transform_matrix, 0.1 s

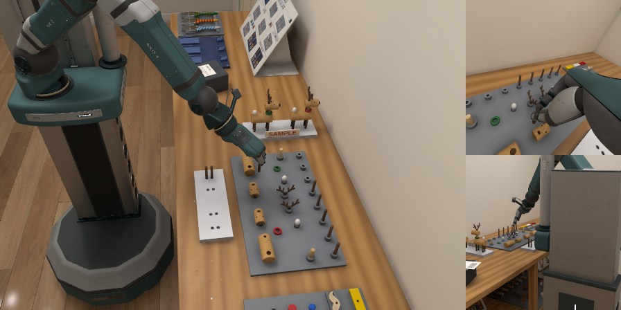R 326 588 954, -23 37 -90, 84 54 1, 0, tips 15 35 125, 16 53 126, 7 43 70. Base. Camera 1053 400 1707, -70 11 -71, 13 99 2
matrix: -0.488 0.841 -0.233 0.326 0.755 0.540 0.371 0.588 0.438 0.005 -0.899 0.954; gripper: 0.000; thumb: 0.015 0.035 0.125; index: 0.016 0.053 0.126; middle: 0.007 0.043 0.070
base: 0.000 0.000 0.000

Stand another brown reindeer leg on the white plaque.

matrix: -0.457 0.862 -0.218 0.327 0.778 0.507 0.372 0.536 0.431 0.000 -0.902 0.947; thumb: 0.016 0.041 0.124; index: 0.017 0.049 0.125
